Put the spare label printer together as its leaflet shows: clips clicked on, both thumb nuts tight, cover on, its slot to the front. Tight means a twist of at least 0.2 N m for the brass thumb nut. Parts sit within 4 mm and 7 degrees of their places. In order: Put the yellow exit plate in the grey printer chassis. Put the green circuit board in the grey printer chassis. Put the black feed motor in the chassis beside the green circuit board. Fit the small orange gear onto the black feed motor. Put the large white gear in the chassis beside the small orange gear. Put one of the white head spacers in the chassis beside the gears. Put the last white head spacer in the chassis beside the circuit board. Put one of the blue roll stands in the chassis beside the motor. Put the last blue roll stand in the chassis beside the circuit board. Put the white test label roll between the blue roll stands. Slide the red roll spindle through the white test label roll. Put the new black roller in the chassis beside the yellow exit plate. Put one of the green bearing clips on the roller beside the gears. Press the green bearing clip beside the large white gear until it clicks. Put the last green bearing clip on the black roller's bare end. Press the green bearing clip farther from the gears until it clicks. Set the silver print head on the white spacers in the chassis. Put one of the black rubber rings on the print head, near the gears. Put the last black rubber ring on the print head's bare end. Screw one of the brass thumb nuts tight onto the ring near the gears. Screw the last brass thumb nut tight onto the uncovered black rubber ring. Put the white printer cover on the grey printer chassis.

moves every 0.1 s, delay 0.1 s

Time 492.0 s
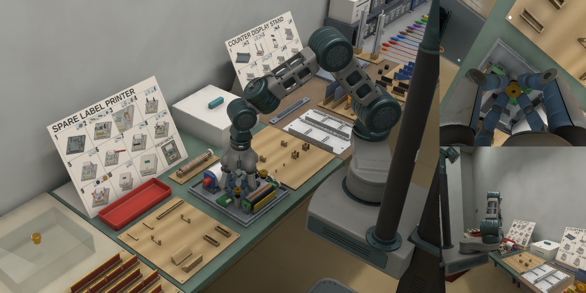C534 R513758574500600500419500559027t500477656i524500657m500523656r478500656e570651589

R500500499500438499500
R501500500501439499500
R500500500500439500500
R500500500500439500500
R500500500500439500500r501500499
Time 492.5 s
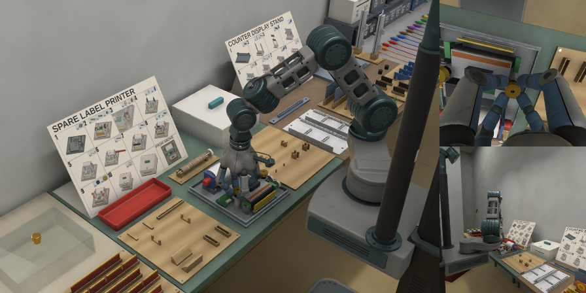C534 R513759574500600500412500453026t500477656i524500657m500522656r478500657e569650589

R499500500500439500500e499500500
R500500500501439500500
R501500500501439500500
R500500500500439500500
R500500500500439499500r502500500
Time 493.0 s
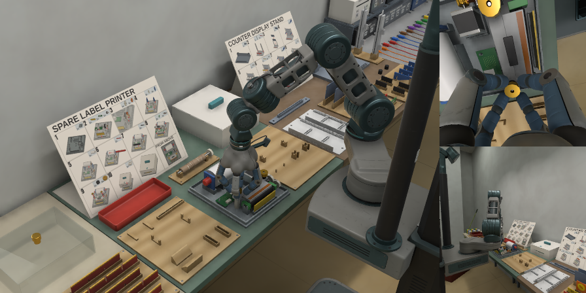C534 R513759574500600500493500400026t500477656i524500657m500522656r478500656e568649589

R501500499500439500500e500499500
R500500500500439500500
R500500500500439500500r501500499
R500500500500439500500
R501500500500439500500
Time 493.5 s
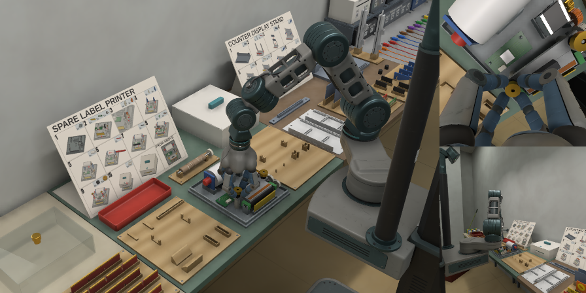C534 R513759574500600500587500450026t500477656i524500657m500522656r479500656e567648589

R500499500500450500500e502500500
R500500500500474500500r500500501
R500500500500492500500
hold
hold
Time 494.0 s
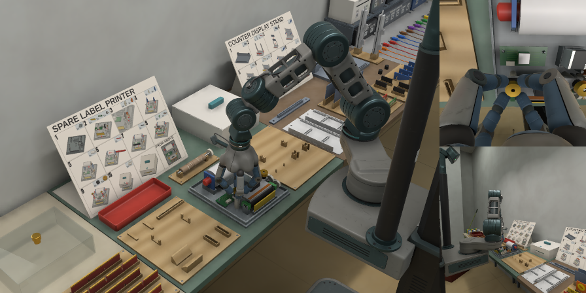C534 R513759574501600500600499505026t500477656i524500657m500522656r479500656e567648589

R501500500500502501500t500503501i497500501m500498501r503500501
R500500500500503501500
R500500500500503500500t500498501i496500501m500497501r499500501
R500500501500506499500t500504498i494500497m500495498r506500497
R500501500500523500500t500512494i482500490m500483491r518500490
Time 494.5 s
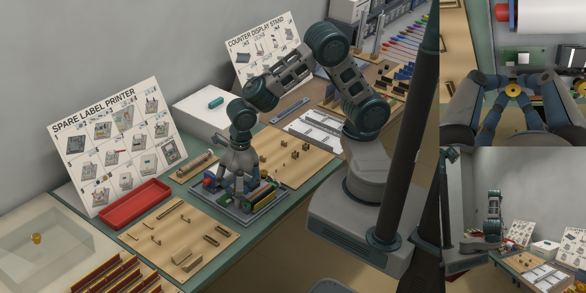C534 R513758574500600500600500501025t500477658i523500658m500521658r479500658e567648589

R500500500500542500500t500516492i477500487m500478488r524500487
R500500500500551500500t500516492i478500487m500478487r524500486
R500499500500553500500t500517491i475500485m500476485r526500484
R501499500501553500500t500519490i473500483m500473483r529500482e503504498
R501499500500553500500t500520489i471500482m500472482r530500481
